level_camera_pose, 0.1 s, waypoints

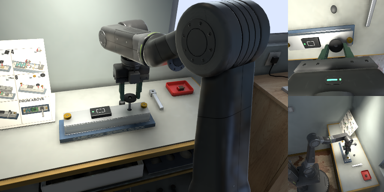R -17 453 639, 0 100 0, 95 0 32, 47. Base. Camera 587, 4 58 82, 100 -7 0
R496613410500600500595500532047 B500500500

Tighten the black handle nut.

R496613410500600500594500533037
